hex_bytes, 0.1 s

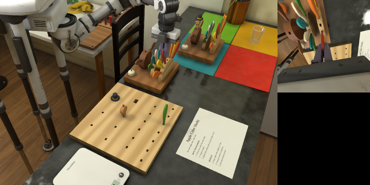R 122 653 961, 0 100 0, 88 0 -48, 5. Base. Camera 844, 1 68 73, 100 -2 0

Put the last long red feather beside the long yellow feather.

7FA803800800800800FFE800800800
